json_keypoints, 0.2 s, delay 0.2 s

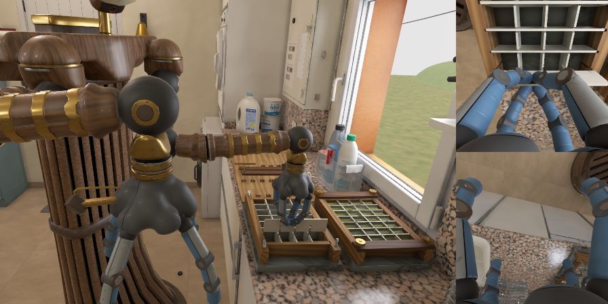R 615 -469 323, 0 0 -100, 0 100 0, 195, tips 0 -110 179, 109 0 179, 0 109 179, -109 0 179. L 706 87 137, 0 0 -100, 23 97 0, 7, tips 0 14 178, 13 1 178, -1 -13 178, -13 0 178. Base. Camera 895 -788 697, -41 84 -35, 89 45 4
{"right": {"points": [615.6, -469.5, 442.8, 615.4, -577.1, 322.7, 615.5, -361.7, 323.0], "thumb": [0.0, -109.6, 178.9], "index": [109.4, 0.0, 179.0], "middle": [0.0, 109.4, 179.0], "ring": [-109.4, 0.0, 179.0]}, "left": {"points": [705.5, 87.1, 257.5, 708.9, 100.1, 137.5, 702.7, 74.0, 137.5], "thumb": [0.0, 13.7, 178.1], "index": [13.0, 0.8, 178.1], "middle": [-0.7, -12.7, 178.3], "ring": [-13.5, -0.2, 178.1]}, "base": [0.0, 0.0, 0.000]}

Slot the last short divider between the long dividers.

{"right": {"points": [615.5, -469.4, 442.8, 615.4, -577.1, 322.8, 615.5, -361.7, 322.9]}, "left": {"points": [707.5, 83.2, 253.0, 709.7, 94.0, 133.1, 705.1, 74.6, 132.9], "thumb": [0.0, 8.6, 175.5], "index": [6.0, -2.2, 174.1], "middle": [2.2, -4.7, 174.3], "ring": [-5.5, 2.7, 174.1]}, "base": [0.0, 0.1, 0.000]}
